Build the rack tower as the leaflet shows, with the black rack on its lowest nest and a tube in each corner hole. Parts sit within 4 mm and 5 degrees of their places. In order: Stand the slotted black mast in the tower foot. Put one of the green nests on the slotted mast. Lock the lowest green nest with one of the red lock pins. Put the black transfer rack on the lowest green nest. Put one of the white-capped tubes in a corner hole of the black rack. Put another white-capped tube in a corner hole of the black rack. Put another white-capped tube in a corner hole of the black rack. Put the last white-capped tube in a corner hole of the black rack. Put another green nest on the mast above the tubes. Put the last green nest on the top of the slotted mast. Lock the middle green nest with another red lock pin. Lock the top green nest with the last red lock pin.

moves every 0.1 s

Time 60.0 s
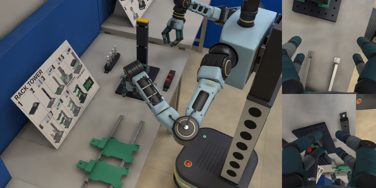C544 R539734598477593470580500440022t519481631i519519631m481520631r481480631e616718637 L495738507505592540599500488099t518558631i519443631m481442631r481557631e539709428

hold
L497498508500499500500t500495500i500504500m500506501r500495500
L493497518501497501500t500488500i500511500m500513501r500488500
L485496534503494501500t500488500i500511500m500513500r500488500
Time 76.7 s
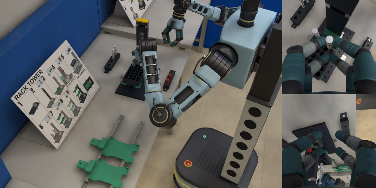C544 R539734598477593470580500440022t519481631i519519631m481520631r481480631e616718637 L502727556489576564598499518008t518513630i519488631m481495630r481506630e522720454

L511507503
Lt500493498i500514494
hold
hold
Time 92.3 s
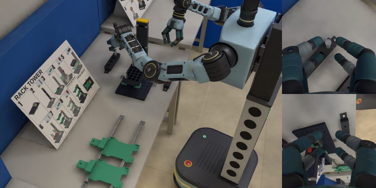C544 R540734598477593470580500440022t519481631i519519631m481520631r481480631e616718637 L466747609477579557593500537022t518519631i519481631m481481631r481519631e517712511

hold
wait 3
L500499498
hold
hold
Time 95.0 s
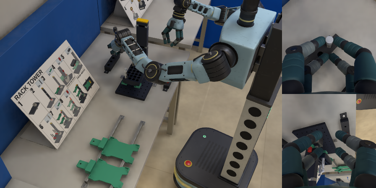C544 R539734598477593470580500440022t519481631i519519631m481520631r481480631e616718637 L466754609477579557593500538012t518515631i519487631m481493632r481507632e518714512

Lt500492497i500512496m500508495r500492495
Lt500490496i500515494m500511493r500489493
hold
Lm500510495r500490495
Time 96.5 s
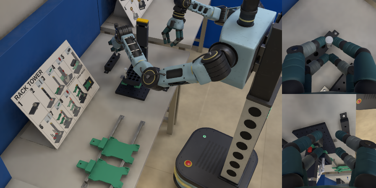C544 R540734598477593470580500440022t519481631i519519631m481520631r481480631e616718637 L468743600479579558594501534008t518512630i519488631m481494630r481506630e514715501

L517469437500510499500
L517468434500511499500
L517467433500511499500
L517467433500511499500
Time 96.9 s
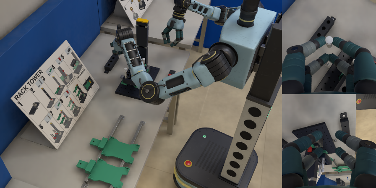C544 R539734598477593470580500440022t519481631i519519631m481520631r481480631e616718637 L473732580485578561597501524008t518512630i519488631m481494630r481506630e513717482

L518470433501511499500
L521474433501512499500
L525482433501512500500
L530489434500512500500e519486434
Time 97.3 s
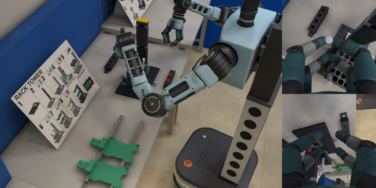C544 R539734598477593470580500440022t519481631i519519631m481520631r481480631e616718637 L479724559492577563599500512008t518512630i519488631m481494630r481506630e515715462

L534499438500511499500
L535508444500510499500
L533514455501509499500
L528516466501508499500
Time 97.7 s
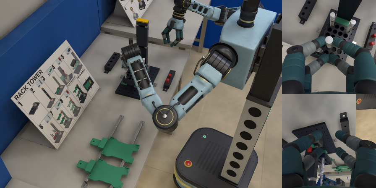C544 R539734598477593470580500440022t519481631i519519631m481520631r481480631e616718637 L490725540498576565600501502008t518512630i519488631m481494630r481506630e524710441

L521514478
L513511487
L507507493499502500500i500515493
hold
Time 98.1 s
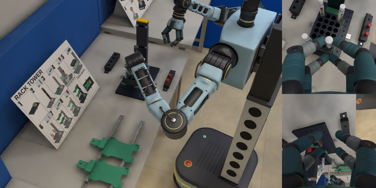C544 R539734598477593470580500440022t519481631i519519631m481520631r481480631e616718637 L495729534502576565600500497008t518512630i519488631m481494630r481506630e530707434

hold
hold
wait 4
L502500501
hold
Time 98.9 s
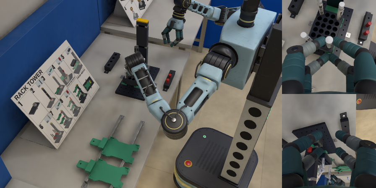C544 R539734598477593470580500440022t519481631i519519631m481520631r481480631e616718637 L495729534502576565600500497008t518512630i519488631m481494630r481506630e530707434

hold
L501499500
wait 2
L501501499
L501503499499500500500
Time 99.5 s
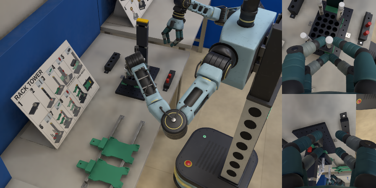C544 R539734598477593470580500440022t519481631i519519631m481520631r481480631e616718637 L495730534502576565600500497008t518512630i519488631m481494630r481506630e530707434

L501508500
L501511500
L501515500499500501500
L501516500
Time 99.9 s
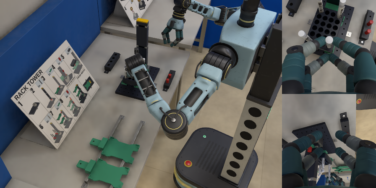C544 R539734598477593470580500440022t519481631i519519631m481520631r481480631e616718637 L495732534502577564600500497008t518512630i519488631m481494630r481506630e530708434

L501514500498500501500
L501510501
hold
Lt501493498
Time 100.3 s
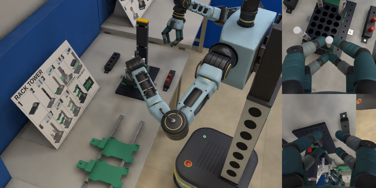C544 R539734598477593470580500440022t519481631i519519631m481520631r481480631e616718637 L495737534502578563600501496008t518512630i519488631m481494630r481506630e531709434

hold
hold
Lt500494498i500511496m500507497r500492497
Lt500498499i500504499m500503499r500497499
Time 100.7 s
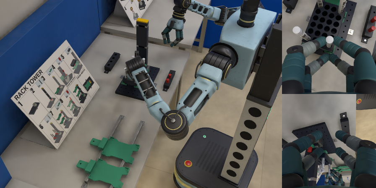C544 R539734598477593470580500440022t519481631i519519631m481520631r481480631e616718637 L495737534502578563600501497008t519513631i519489630m481494630r481506630e531709434

Lt500501500i500499500m500499500r500501500
Lt500503500i500497500m500497500r500503500
Lt500505500i500495500m500495500r500505500
Lt500507500i500493500m500490500r500510500
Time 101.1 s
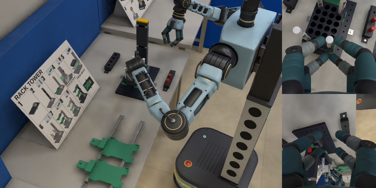C544 R539734598477593470580500440022t519481631i519519631m481520631r481480631e616718637 L495737534502578563600501497014t519516631i519486631m481491630r481509630e531709434

Lt500503500i500495500m500491501r500510501
Lm500493501
hold
Lm500498500
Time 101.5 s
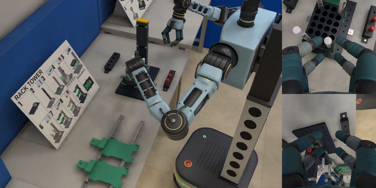C544 R539734598477593470580500440022t519481631i519519631m481520631r481480631e616718637 L495737534502578563600501497023t519520631i519481631m481483631r481518631e531709434

Lm500498500
Lr500501500
L501498500
L501495500
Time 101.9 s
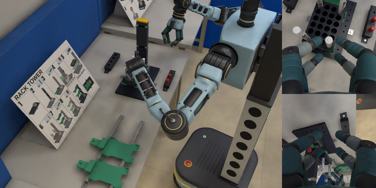C544 R539734598477593470580500440022t519481631i519519631m481520631r481480631e616718637 L495737534502578563600501497022t519519631i519481631m481481631r481519631e531709434

L501491499
L501483497499499500500
L501476493499498499500
L500473486498496498500
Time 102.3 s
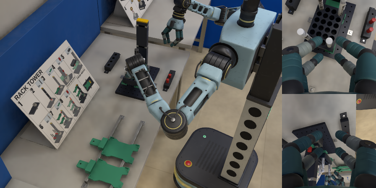C544 R539734598477593470580500440022t519481631i519519631m481520631r481480631e616718637 L495733534501578562600500497022t519519631i519481631m481481631r481519631e530707434

L498475477497493497500t500506500i500494500m500494500r500506500
L496484466494488496500t500518500i500482500m500482500r500518500
L494495457492484494500t500529500i500471500m500471500r500529500
L493506449491480493500t500526500i500473500m500473500r500527500
